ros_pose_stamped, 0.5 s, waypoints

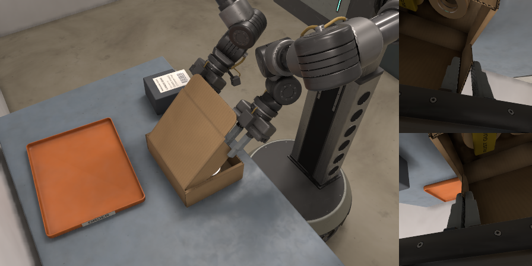R 537 -40 1009, 74 -2 -68, 8 99 6, 2. L 533 168 1010, 73 -1 -68, -5 100 -7, 20. Base. Camera 922 670 1805, -34 -56 -76, -85 53 -2
right_pose: {position: {x: 0.5368, y: -0.0397, z: 1.0092}, orientation: {x: 0.049, y: 0.914, z: 0.010, w: 0.402}}
right_gripper: {position: 0.0023}
left_pose: {position: {x: 0.5326, y: 0.1678, z: 1.0097}, orientation: {x: -0.034, y: 0.917, z: -0.021, w: 0.397}}
left_gripper: {position: 0.0204}
base: {forward: 0.0000, left: 0.0000, turn_left: 0.000}

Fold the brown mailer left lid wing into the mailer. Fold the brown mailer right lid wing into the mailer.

right_pose: {position: {x: 0.5373, y: -0.0401, z: 1.0069}, orientation: {x: 0.050, y: 0.916, z: 0.009, w: 0.398}}
right_gripper: {position: 0.0000}
left_pose: {position: {x: 0.5234, y: 0.2513, z: 1.0394}, orientation: {x: -0.256, y: 0.918, z: -0.019, w: 0.301}}
left_gripper: {position: 0.0485}
base: {forward: 0.0001, left: 0.0000, turn_left: 0.000}
